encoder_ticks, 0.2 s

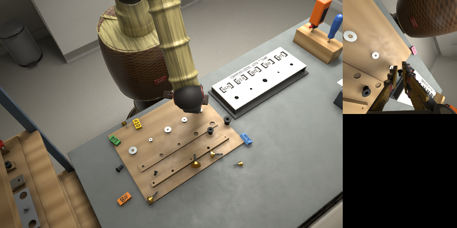R joints 5 31 20 97 19 64 -72, 473 42 81, -46 34 -82, -65 50 57, 14. Torso joints 256. Base. Camera 1026 -256 891, -55 19 -81, 45 89 -9
2109,2395,2278,3153,2268,2777,1232,14,256,0,0,2048

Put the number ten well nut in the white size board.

2092,2452,2260,3107,2317,2864,1398,12,256,0,0,2048
